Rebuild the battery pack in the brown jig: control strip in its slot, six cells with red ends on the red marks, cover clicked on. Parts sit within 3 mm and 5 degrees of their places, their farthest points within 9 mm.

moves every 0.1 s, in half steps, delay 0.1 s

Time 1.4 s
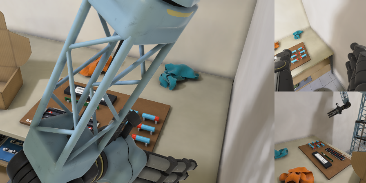C537 R513617363559545567565523428153t500408676i530590678m500590678r470590678e511477319

hold
R497502504502496504500
R495504512502490508500
R489510526503476519500
R483516544506462531500
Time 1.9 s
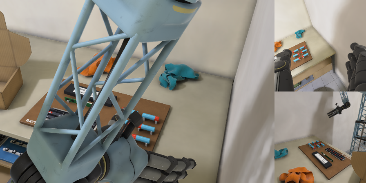C537 R512618365551547572569528433153t500408676i530590678m500590678r470590678e512476322

R483518544503460535500
R489512533500470525500
R493506517498484513500
R497502506498492505500
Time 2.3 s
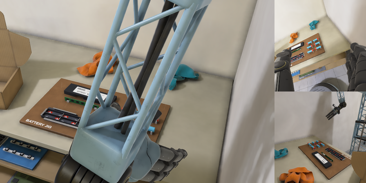C537 R509621373526553581575542449153t500408676i530590678m500590678r470590678e514473333

hold
hold
hold
hold
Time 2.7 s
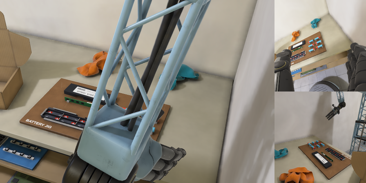C537 R508621373525553581575542449153t500408676i530590678m500590678r470590678e514472334

Ri500501500r500501500
Ri500507497r500507497
Ri500517491r500517491
Ri500523487r500523487
Ri500517490r500517490
Ri500516489r500516489
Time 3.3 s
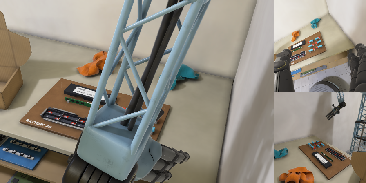C537 R509621373525553581575542449153t500407676i530609668m500590678r470609668e514472334

Ri500513490r500513490
hold
hold
R497500504499496503500t500502500m500498500
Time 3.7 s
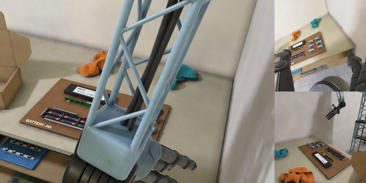C537 R509621373525553581575542449153t500407676i530624658m500590678r470624658e514472334

R493504513498490508500t500506500m500495500
R488510536494474522500t500508500m500492500
R480518556490458535500t500510500m500490500
R479518566483450536500t500510500m500490500e506484620
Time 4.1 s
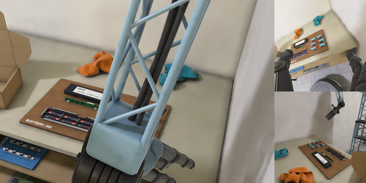C537 R506622377509557582576549457146t500414676i530624657m500583679r470624657e515470346

R478518564479452532500t500509499m500490499
R478516560477454529500t500507499m500490499
R474518562474454528500t500506500m500489500
R472520574468450524500t500506500m500489500e479496646
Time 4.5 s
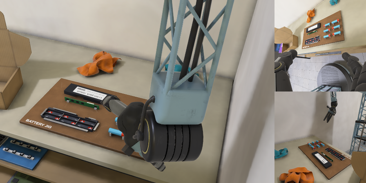C537 R501626389470565570574562475122t500425676i530624657m500570678r470624657e515470372

R466520584460444519500t500507500m500489500e469488640
R464518588458440514500t500508500m500489500e460490640
R463518586458442507500t500508500m500489500e453492639
R464520585460446497500t500509500m500489500e445496634
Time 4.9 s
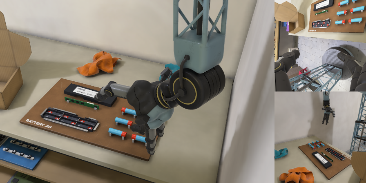C537 R494630405441573535573566486101t500432676i530624657m500556678r470624657e508468399

R462518582461450491500t500509500m500488500e435494636
R461516578464452488500t500509499m500488500e428498632
R458518577470452482500t500509499m500488500e424498623
R459520575474454478500t500509500m500495500e417496616
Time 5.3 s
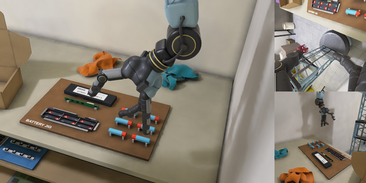C537 R487634420440580494580560495078t500442676i530624657m500542678r470624657e495468425

R458518573478454476500t500509500m500495500e409498613
R458516569481458474500t500510500m500496500e403502610
R463516561488462474500t500511500e398500601
R464518551494466476500t500512500e394500594
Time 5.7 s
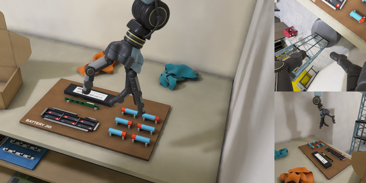C537 R479638434460585467588546513061t500452676i530624657m500536678r470624657e476468446

R467516548497468477500t500502500m500495499e390502587
R467516548497470477500t500510498i500497502m500482495r500497502
R465516549498468476500t500502500i500500499m500501500r500500499
R463518550505468475500i500501499m500503501r500501499
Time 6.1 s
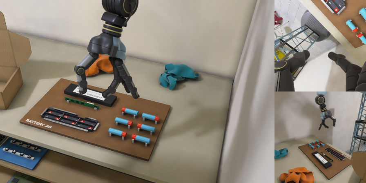C537 R473642444482589458589533531041t500461675i530623659m500525676r470623659e454469462

R463522550510466476500t500501501m500510503
R462524548512466475500m500504501
R463524550513466477500
R456530558520462478500m500501500
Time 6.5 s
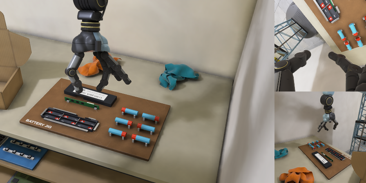C537 R467646454506593463583516553048t500462676i530625657m500534678r470625657e428471474

R451540570531454478500
R445546575538448482500
R444554581544446492500
R447560583548444504500
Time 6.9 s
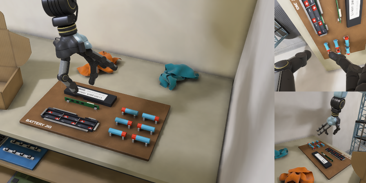C537 R457654469527596488563492578048t500463676i530625657m500534678r470625657e404478480

R455562577545448512500
R463560570538456520500
R471546555527466520500
R483528532517480514500e571524493
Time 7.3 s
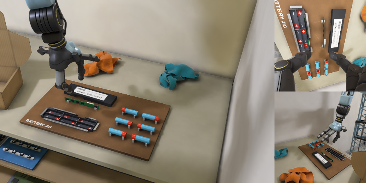C537 R448666486517596522536473589048t500463676i530625657m500534678r470625657e415488480

R494512515509490509500e538512495
R497504504e523504497
hold
hold
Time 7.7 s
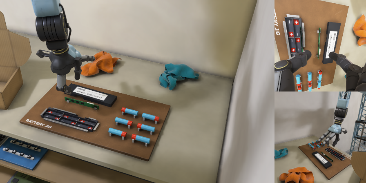C537 R446669489510595528530470590048t500463676i530625657m500534678r470625657e419489480

hold
R500504500498500501500t500502500m500498500
R504512503496500502500t500506500m500494500
R509530509492500502500t500509500m500491500
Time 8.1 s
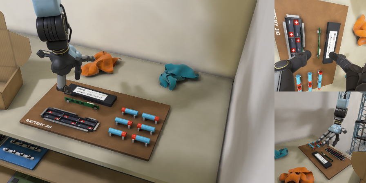C537 R446669489510596528531471590047t500464676i530625657m500534678r470625657e421490480

R514548513487500505500t500511500m500489500
R518562520483500507500t500512500m500489500
R520568521481500508500t500504499m500495498
R518558520483500507500t500513496i500495504m500481493r500495504
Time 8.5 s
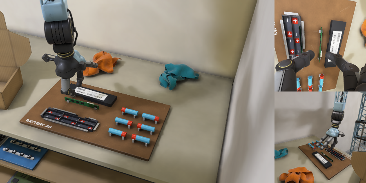C537 R449680491507598518532480593023t500476676i530625657m500521678r470625657e432499478

R512544514487498505500t500502500i500500501m500498500r500500501
R507524508t500501500m500500501
R503510501498500501500t500510497i500497502m500488496r500497502
Rt500499501i500502499m500502502r500502499
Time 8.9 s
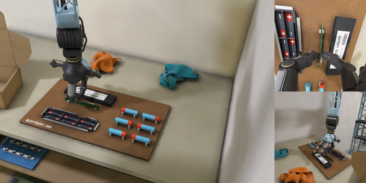C537 R451688494504599511531489594013t500480675i530623658m500516677r470623658e439504476

Rt500501500i500501499m500499500r500501499
R500500500t500496502i500503498m500509503r500503498
Rm500505502
hold
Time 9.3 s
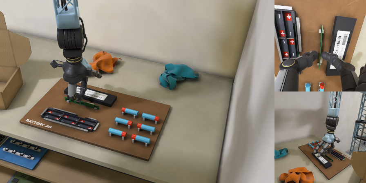C537 R451688494503599511532489594010t500482675i530625657m500515677r470625657e439504476

hold
R500502500
R501508502
R501518502
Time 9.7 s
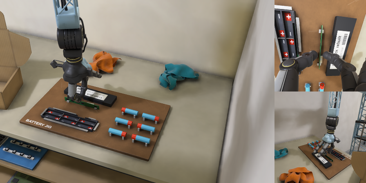C537 R451689494503599511532489594013t500481675i530625657m500517678r470625657e439505476

R502526504
R500530504
R500528504
R501522502
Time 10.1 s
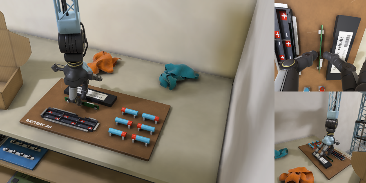C537 R451694495503599510532489594013t500481675i530625657m500517678r470625657e440511476

R501512502
hold
R500502500
hold
hold
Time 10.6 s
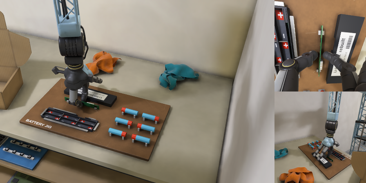C537 R451696495503599511532489594013t500481675i530625657m500517678r470625657e440512476

R500500500t500500501m500498500
R502498499t500504501m500494500
hold
Rt500505500m500494500
Rt500506500m500494500
Rt500506500m500495500
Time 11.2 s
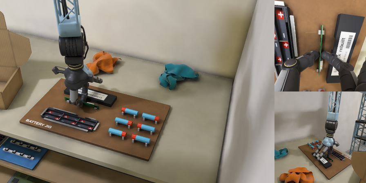C537 R451696495503599511532489594003t500485676i530625657m500511679r470625657e440512475

Rt500501499m500498499
Rt500503498i500499501m500493496r500499501
Rt500506496i500495504m500487493r500495504
Rt500510496i500491508m500484493r500491507
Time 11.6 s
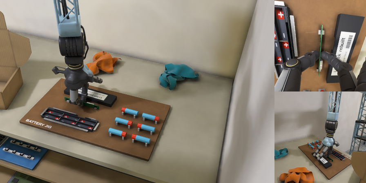C537 R451696495503599511532489594000t500487676i530624657m500509678r470624657e440512475

R500498500t500509496r500492506
R499494498i500492506m500486494r500492506
R499482498i500492506r500492505
R499470498i500492506r500492505
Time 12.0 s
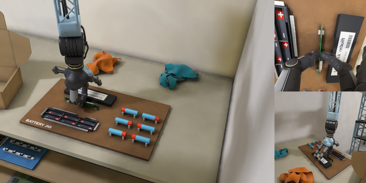C537 R451695495503599511532489594000t500487675i530614666m500509678r470614665e440511476

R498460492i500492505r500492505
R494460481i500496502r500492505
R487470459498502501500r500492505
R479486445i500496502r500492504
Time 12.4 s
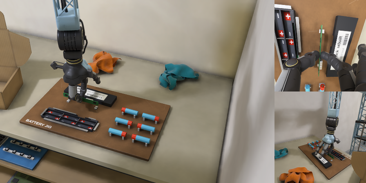C537 R451687492504599511532489594000t500487675i530606671m500509678r470604672e438503476

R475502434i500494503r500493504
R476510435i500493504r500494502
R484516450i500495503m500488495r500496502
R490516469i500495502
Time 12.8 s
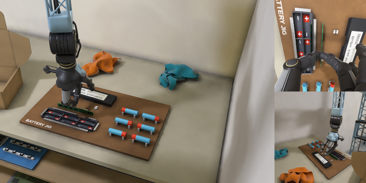C537 R446688479503599510533489594000t500489675i530600674m500506677r470595676e434504478

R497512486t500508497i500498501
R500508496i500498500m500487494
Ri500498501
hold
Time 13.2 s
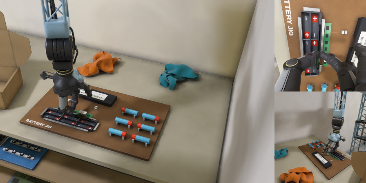C537 R445690477503599510532489594000t500489675i530596676m500507677r470594677e433506478

Rt500503499i500493503m500495498r500495502
Rt500501500i500502499m500498499r500503499
Rt500501499i500508496m500498499r500509496
Rt500497501i500511494m500502500r500511494
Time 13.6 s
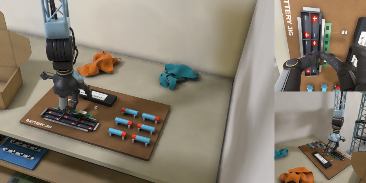C537 R445690477503599510532489594000t500488676i530594677m500508678r470594677e433506478

Rt500482506i500513493m500521506r500513493
Rt500454510i500516490m500551508r500515490
Rt500434503i500519487m500563504r500516489
Rt500441497i500515489m500552497r500515489
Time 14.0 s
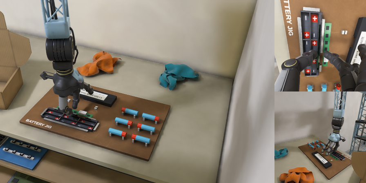C537 R445690477503599510532489594056t500462684i530611667m500540686r470611667e433506478

Rt500461493i500510492m500538493r500511491
Rt500478493m500523493r500506495
Rt500486494m500512495
Rt500491496m500504498
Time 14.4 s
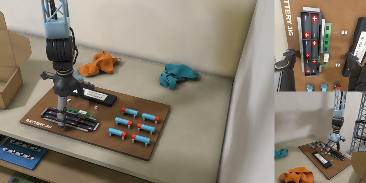C537 R445690477503599510532489594152t500413679i530624657m500588680r470624657e433506478

R500498500t500499498m500498499
R500496500502496499500t500506499m500494500
R502494499502488499500t500510500m500491500e487496505
R503490501504478498500t500510500m500490500
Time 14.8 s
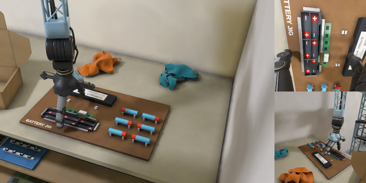C537 R445690477503599511531489595149t500413676i530624657m500585678r470625657e432506478

R506488503505468497500t500510500m500490500
R507490501506458494500t500508499m500489499
R511490503507450492500t500507499m500489499
R509494504507446492500t500506500m500490500
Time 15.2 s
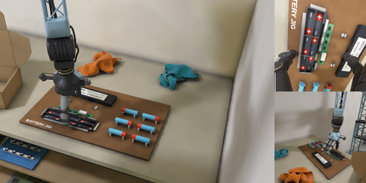C537 R447687477503599515506485599124t500424676i530625657m500571678r470625657e426505480

R508500502507446492500t500506500m500490500
R510502501507446492500t500507500m500489500
R512502501508448489500t500508500m500489500
R511500503509448488500t500509500m500489500
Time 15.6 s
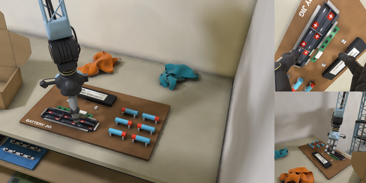C537 R449687478502598521467481593104t500431676i530625657m500558678r470625657e417510482

R509500504509446488500t500509500m500489499
R511500503508446486500t500509500m500488493
R513500502508448485500t500509500m500488488
R510502501508448485500t500509500m500489485
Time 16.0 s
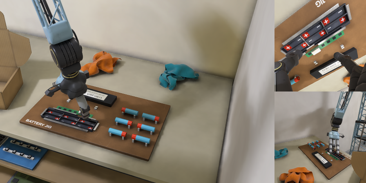C537 R451687479501596527434481572080t500440676i530625657m500543674r470625657e404517483

R511506503509448484500t500509500m500490489e433554498
R512510501509450484500t500509497m500496494e435562494
R510514501508456485500t500510492m500497498e445562491
R508512502507464487500t500511487m500497499e453552489
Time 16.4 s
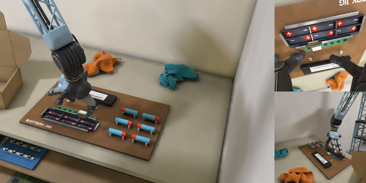C537 R453688479501595533411486543059t500451675i530625657m500533661r470625657e392528482

R504516500504474491500t500511484e469546489
R504512500503484494500t500510489e487528493
Rt500505499i500499501m500496499r500499501e494514497
R502502499t500504503i500495504m500487495r500496503
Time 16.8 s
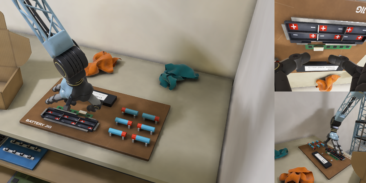C537 R454691480501594535404490527042t500465659i530625657m500530660r470625657e388534480

Rt500496501i500500499m500501500r500499500
Rt500500497i500502499r500501499
Rt500501497
Rm500503501
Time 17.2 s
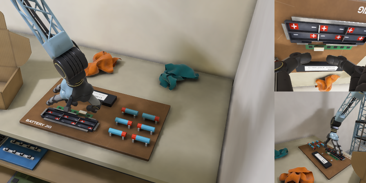C537 R454691480501594535404491527040t500465659i530624657m500528659r470624657e387534480

Rt500502499
hold
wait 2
R501504502
R501508502
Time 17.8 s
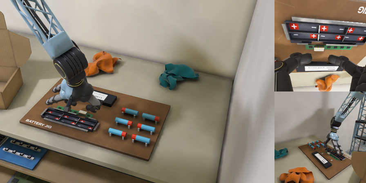C537 R454691480501594535404491527039t500467658i530625657m500530660r470625657e387534480

R501516502
R500522500
R500526500
R500526500
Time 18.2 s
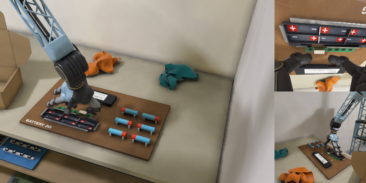C537 R454695480501594535404491527039t500467658i530625657m500530660r470625657e388538480

R500524500
R500520500
R500512500
hold
